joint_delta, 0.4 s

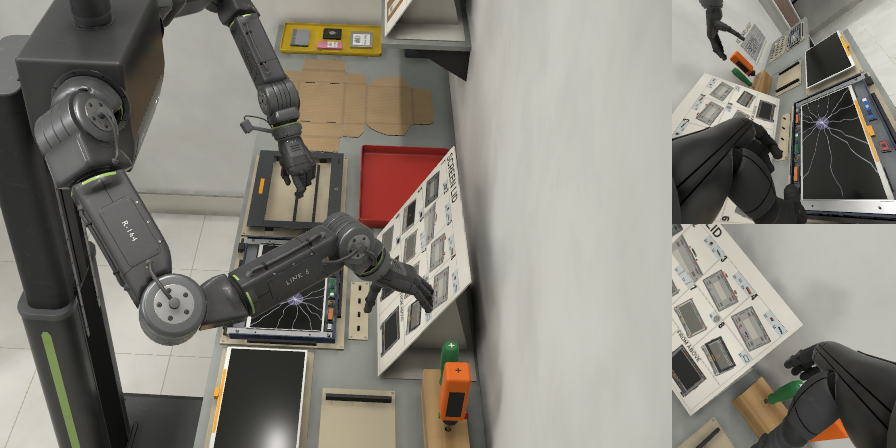R joints 39 43 -45 97 42 -63 23, 573 -209 250, -1 0 -100, 96 28 -1, 81, tips 12 -10 103, 18 89 104, 3 89 105, -10 90 102, -24 87 86. L joints 52 71 -96 120 55 -25 -1, 356 200 168, 0 0 -100, -51 86 0, 20, tips 14 -17 90, 14 -62 92, 5 -37 62, -8 -33 56, -18 -33 50. Torso joints 925. Base. Camera 510 -1317 1340, -3 77 -64, 100 5 2

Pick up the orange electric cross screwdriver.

R563480527313532538435500t500500500i500499500m500501500r500500500l500501499 L500500500500500500500501t500499500i500500500m500500500r500500500l500500500 B500500500
